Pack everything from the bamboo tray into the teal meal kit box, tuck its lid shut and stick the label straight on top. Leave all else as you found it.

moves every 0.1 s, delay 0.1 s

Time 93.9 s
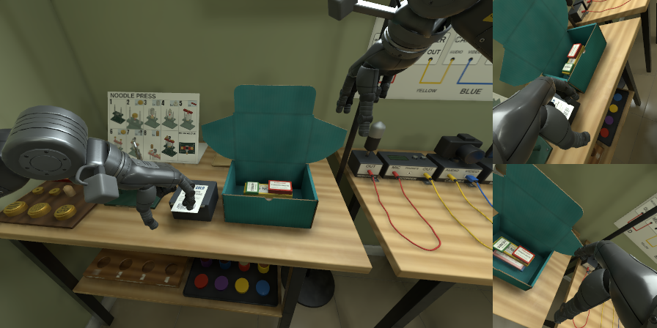C534 R551536343500600500510500599096t515488623i523606624m506606625r490540566l479539560e603531282 L461577320500600500430500429059t515491625i524417626m507416625r490460566l478460559e374551274 E506529

Le504520508
Le505523509
Le507523510
Le509524511
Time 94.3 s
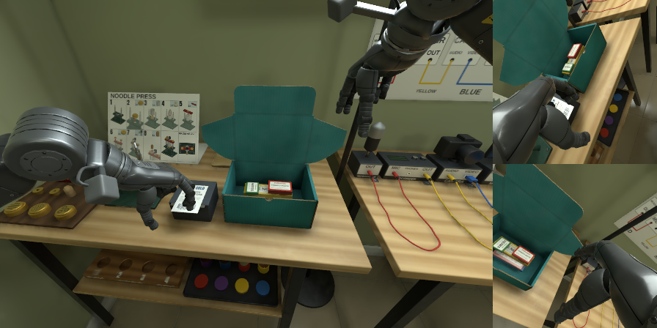C534 R551537343500600500510500599096t515488623i523606624m506606625r490540566l479539560e603531282 L461578320500600500430500429059t515491625i524417626m507416625r490460566l478460559e375559278 E506529

Le510525511
Le512526512
Le510520509
hold
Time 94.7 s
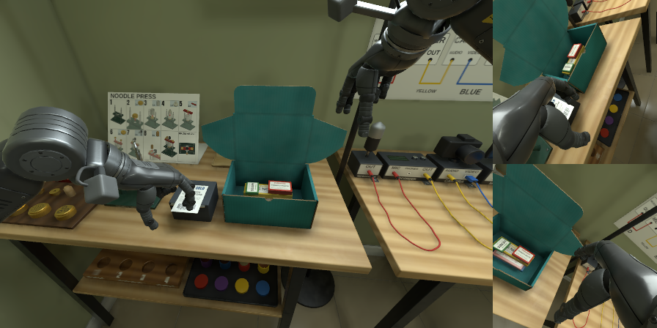C534 R551536343500600500510500599096t515488623i523606624m506606625r490540566l479539560e603531282 L461578320500600500430500429059t515491625i524417626m507416625r490460566l478460559e379569282 E506529

hold
hold
R491503497498499507500e502502499 L503496503501500499500t500502500i500497500m500497500
R479508496496498516500e504505499 L505492509502499498500t500508500i500491500m500491500
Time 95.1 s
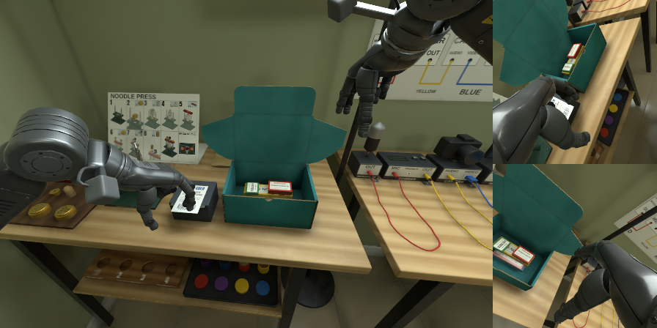C534 R551537343500600500510500599096t515488623i523606624m506606625r490540566l479539560e603531282 L461578320500600500430500429059t515491625i524416626m507416625r490460566l478460559e380571283 E506529

R466512493493499527500e505515502 L508487515504498498500t500513500i500486500m500486500
R458511489490500535500e505525506 L510483518505497497500t500516499i500486500m500484500
R454507485485502540500e504530507 L512480522506496496500t500514498i500487498m500486500
R455500482482504543500 L512478524506496495500
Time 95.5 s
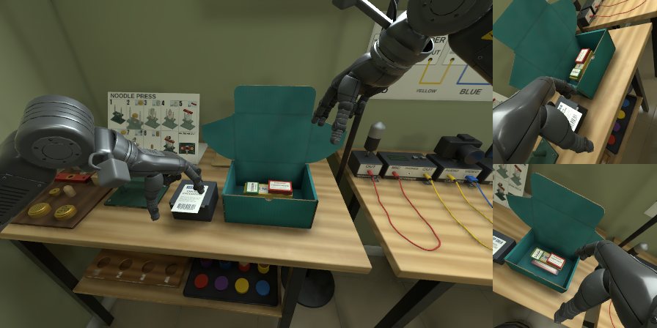C534 R538540341471595491507511599096t515488623i523606624m506606625r490540566l479539560e605536283 L463574326503600504432505427087t515504625i524402626m507402625r490460566l478460559e383571287 E506529

R458493482478506543500 L513478525506496496500i500496499
R464487483476508543500 L513478525506496496500
R471481486473510541500 L514478525507496495500
R477478489471511539500 L513478526507495495500
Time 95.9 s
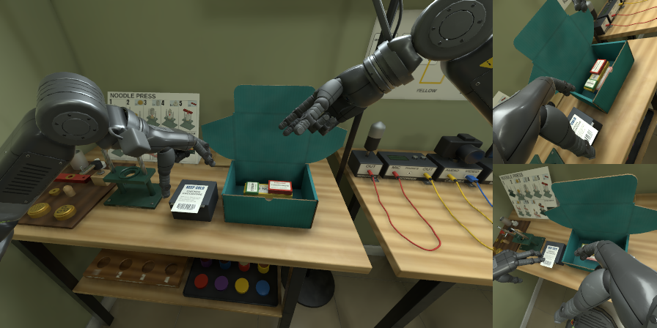C534 R520538334425561474500539592096t515488623i523606624m506606625r490540566l479539560e606547284 L468566336508599512436514424096t515512623i524394624m507394625r490460566l478460559e389569293 E506529

R484475492469511537500 L513478526507495495500
R489475496468511536500 L513477526507496495500
R496475501466512535500 L513478526507496495500
R500475505465511533500 L513478526507496496500
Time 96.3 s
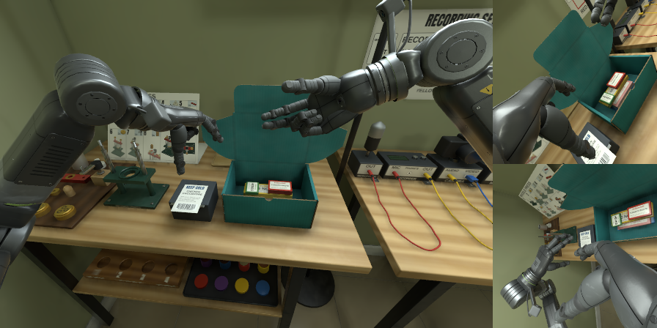C534 R511526331403499476482572567096t515488623i523606624m506606625r490540566l479539560e607557284 L474556348514596522442526423096t515512623i524394624m507394625r490460566l478460559e395567298 E506529

R505477509464510531500 L513478525507495496500
R509479511464510531500 L513477525507496495500
R513483514463510530500e509514490 L513478525507496495500
R516486516462509530500e510511489 L513478526507496495500
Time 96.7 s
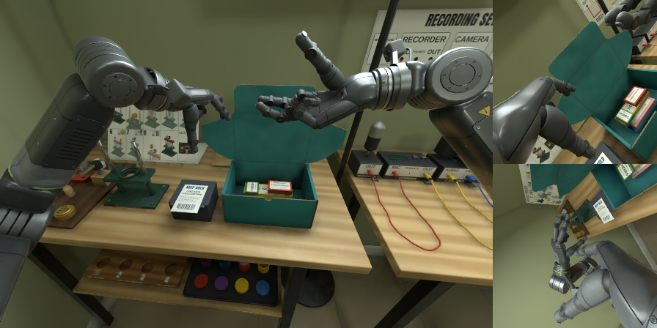C534 R514516336411454501457584533096t515488623i523606624m506606625r490540566l479539560e609565282 L479548358519593531449536422096t515512623i524394624m507394625r490460566l478460559e402564303 E506529

R518490519461508530500 L513478525507495496500
R521494521461507530500 L512480524506496496500
R523499522462506529500 L510482520506497496500
R525502522462505529500 L508486517505497497500
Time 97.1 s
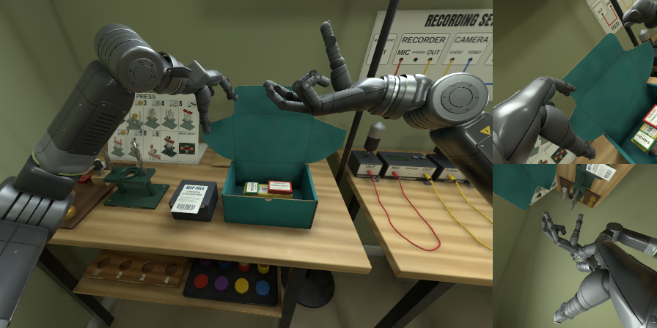C534 R522512345437433540427569499096t515488623i523606624m506606625r490540566l479539560e612569278 L484541369522589539455545423096t515512623i524394624m507394625r490460566l478460559e408562307 E506529

R525506521462505530500 L506489512504497497500
R526509521462505531500 L504491508
R527513521463505531500
R527516520464504531500 L500497500501500500500
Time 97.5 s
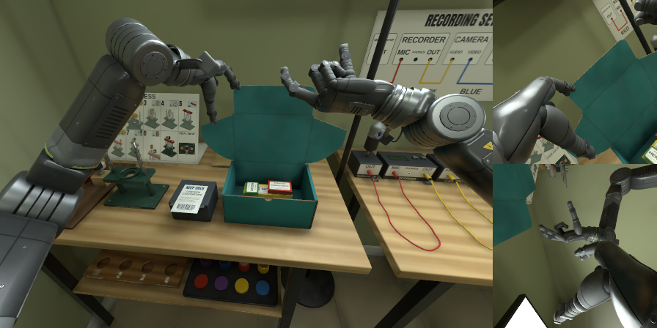C534 R533515355466443575406529479096t515488623i523606624m506606625r490540566l479539560e617569273 L486537374523587543459549423096t515512623i524394624m507394625r490460566l478460559e412560308 E506529

R528519518464504532500
R528521516465503533500
R527523514468504533500
R525524513470504533500
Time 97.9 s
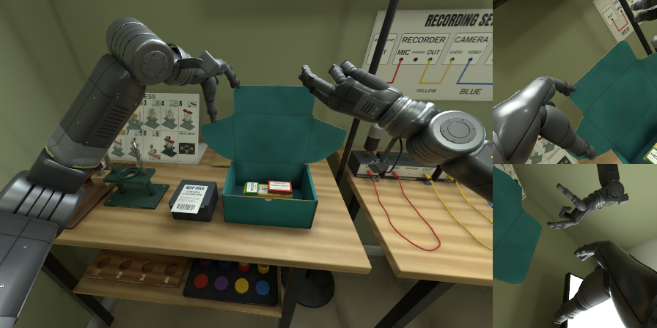C534 R545524364488475596404477482096t515488623i523606624m506606625r490540566l479539560e622564267 L486536374523587544459550424096t515512623i524394624m507394625r490460566l478460559e412560309 E506529

R523522510473504531500
R522521508476504530500
R520520505479504527500
R518519504482504525500
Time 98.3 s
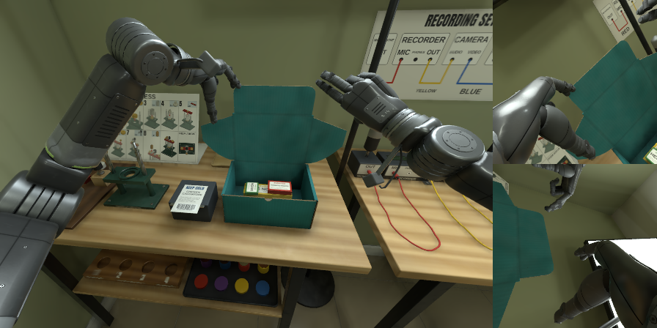C534 R554534368497507600422437502096t515488623i523606624m506606625r490540566l479539560e625563263 L486537374523587544459550424096t515512623i524394624m507394625r490460566l478460559e412560308 E506529

R515515503485503522500
R512511502489503518500
R507507501493502512500
R504504500496502508500
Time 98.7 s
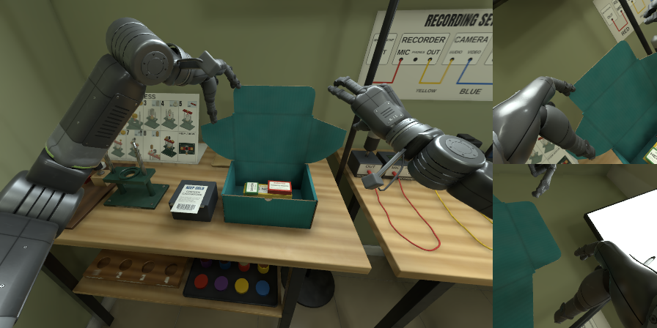C534 R560541369496525597442420518096t515488623i523606624m506606625r490540566l479539560e626565261 L486537374523587544459550424096t515512623i524394624m507394625r490460566l478460559e412560308 E506529

R501501499498501504500
hold
hold
hold
hold
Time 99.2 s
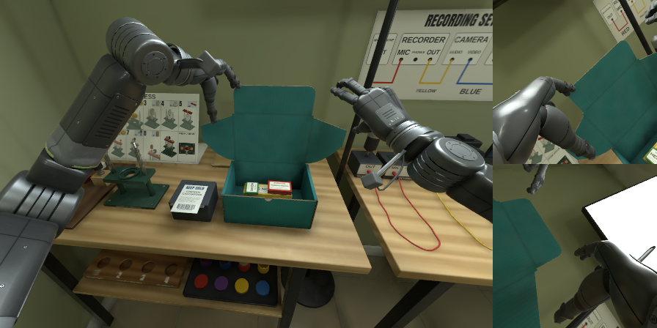C534 R561542369496528596447418521096t515488623i523606624m506606625r490540566l479539560e626567261 L486537374523587544459550424096t515512623i524394624m507394625r490460566l478460559e412560308 E506529

hold
R499497498 L499499499
L498499499
hold
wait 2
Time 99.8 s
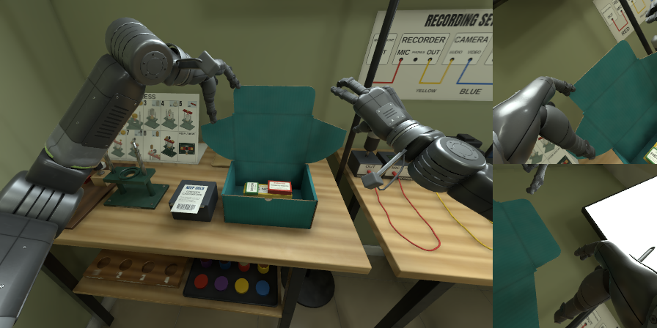C534 R561541369496528596447418521096t515488623i523606624m506606625r490540566l479539560e626566261 L486537374523587544459550424096t515512623i524394624m507394625r490460566l478460559e412560308 E506529

R498500503498500506500 L511498498
R496502507496499514500 L523497497
R493504512494499522500 L538495499
R493505515493499527500 L544494503
R491505517492499529500 L545494506
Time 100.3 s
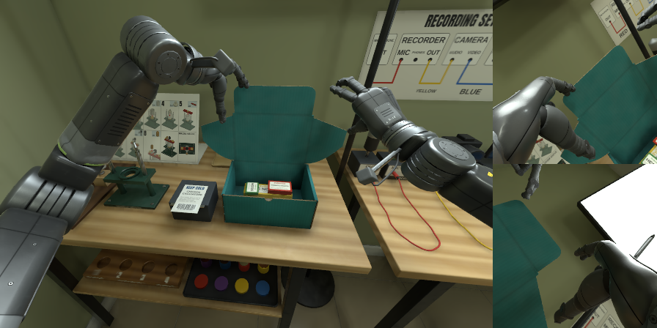C534 R559542372491531595460412525096t515488623i523606624m506606625r490540566l479539560e624570264 L493536373523587544459549424096t515512623i524394624m507394625r490460566l478460559e418559311 E506529

R491506517492499531500e478526520 L541496509
R490506517492500531500 L533498517
R490506517492500530500 L525500524
R490506516493499529500 L517504526
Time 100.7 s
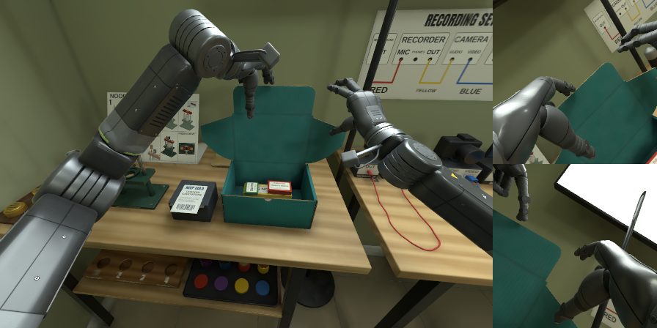C534 R555545379476535591496406535096t515488623i523606624m506606625r490540566l479539560e616580271 L509535377523587543458549423096t515512623i524394624m507394625r490460566l478460559e431555314 E506529

R492506515493499528500 L510507521501499499500
R493504514494500522500 L505514513e505505501
R496502515496500515500 L501518505
R498500515498500508500 L499518501
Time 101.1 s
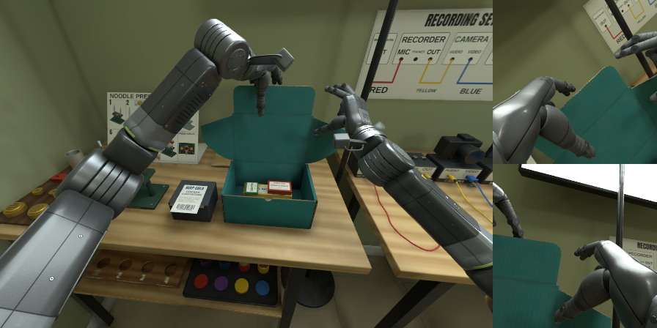C534 R552548385463532587529415544096t515488623i523606624m506606625r490540566l479539560e606589276 L515538386523587544459549423096t515512623i524394624m507394625r490460566l478460559e438554314 E506529

R500499514e491498509 L498515498500500500500
R500498509e496496506 L497510492
R500499504e499497503 L497505484i500505502
L497503478i500507503r499500501
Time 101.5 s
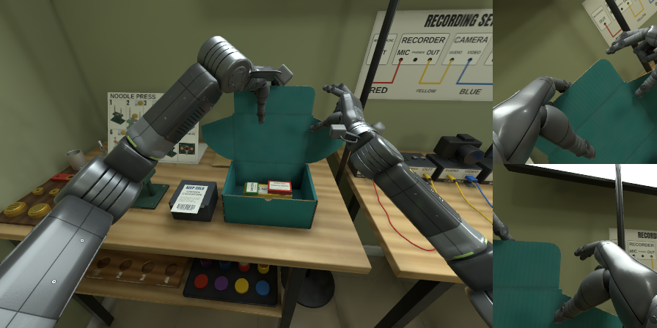C534 R552548390461531586535418545096t515488623i523606624m506606625r490540566l479539560e603589280 L515542386524586545460551424096t515512623i524388622m507394625r490460565l478460559e436558315 E506529

L496503474499500500500i500509503
L496506473501500500500i500509503
L496509473502500499500i500509503
Rt500503501 L497513474503501499500
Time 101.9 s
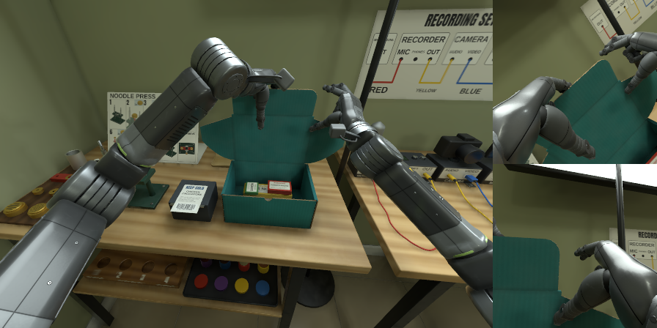C534 R552548390460531586535418546096t516485622i523606624m506606625r490540566l479539560e603588280 L514542377524586546460552424096t515512623i523392623m507394625r490460566l478460559e432560314 E506529

Rt499505502 L497517476504501498500i501508503
L497522479504501498500
Rt498507502 L497527483504500498500i501510504r501499501e483524493
Rt499508503 L497529487504500498500i501512504
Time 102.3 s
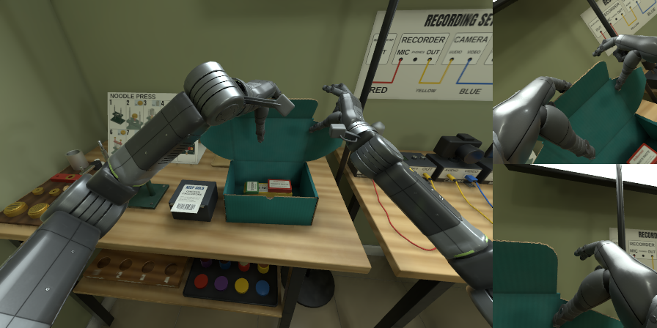C534 R552548390460531586535418546096t516484622i523606624m506606625r490540566l479539560e603588280 L513547368527582551462558428096t515512623i523390623m507394625r489460566l478460559e427567313 E506529

Rt499507502 L497530491505501498500
L497531494505501498500i500511503r500499502
Rt499504501 L497532497504501498500
L499530501503500498500
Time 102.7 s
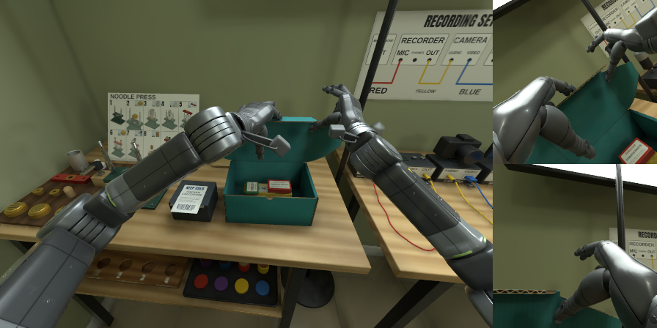C534 R552548391460531586535418546096t515488623i523606624m506606625r490540566l479539560e603589280 L513557364530576557464565433096t515512623i525397625m507393625r490460566l478460559e422577310 E506529

L499529504503500498500i499503501r500500499
L499527507502500499500i499501500
L499524509501500499500i499499499
Rt500501500 L500517508i499497499m499507501
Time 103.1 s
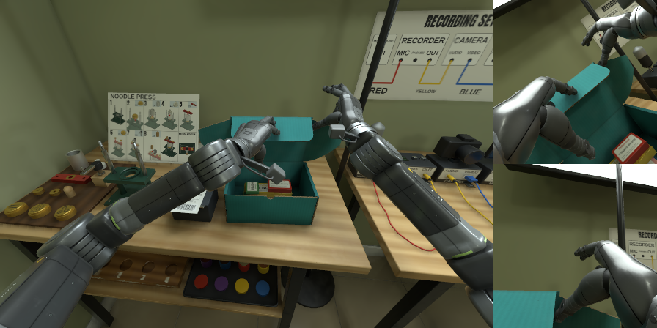C534 R552548391461531586535418545096t515489623i523606624m506606625r490540566l479539560e603589280 L513566365532572561466569436096t515512623i524402627m507390624r490460566l478460559e420586306 E506529

Rt500497499 Li500493498m499509502
Rt501496499 Li500491497m499509502
Lm499509502
hold
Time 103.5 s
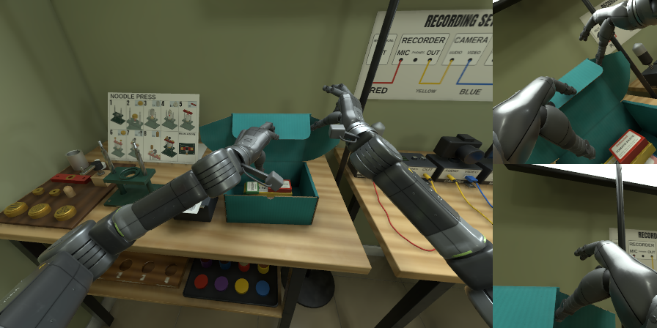C534 R552548391461531587535418545096t515489623i523606624m506606625r490540566l479539560e603589280 L514571368533571562466570437096t515512623i523399626m507391624r490460566l478460559e420589305 E506529

Lm499507501
R500499496 L497497498m499506501
R503499487 L492487494498500501500i501495498e494488503
R507496482501501499500 L484476491497500502500e489480504
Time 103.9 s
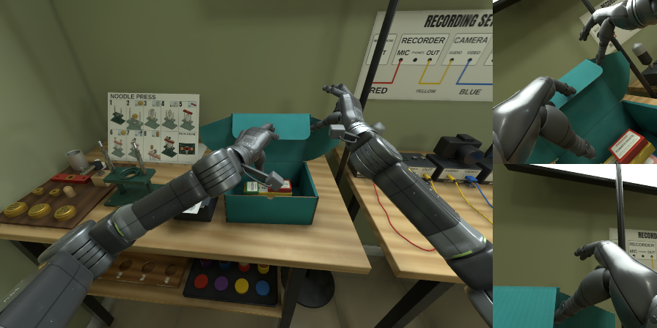C534 R552548390461531587535418545096t516488623i523606624m506606625r490540566l479539560e603589280 L514571367533572562466570437096t515512623i523399626m506395625r490460566l478460559e420588305 E506529

R512490485502503499500 L474470491496500502500e481475502
R516484496503504498500 L465471495495499502500m499501501
R523478510504506498500 L460472500494500503500m499500501
R528476519506507497500 L460472505494500503500m499499500
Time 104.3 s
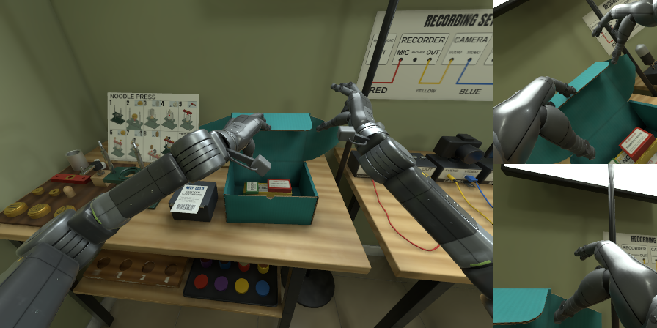C534 R556545386464530588535416542096t516488623i523606624m506606625r490540566l479539560e606589277 L505561365531575559465566434096t515512623i523398626m506398626r490460566l478460559e413580306 E506529

R531480520506508497500 L463470509494500503500m500499500
R531491517506508496500 L464473510496499501500m501498499
R531506513506508496500 L461481511501497498500m501497499
R531521511507508497500e485526499 L456493514508494493500
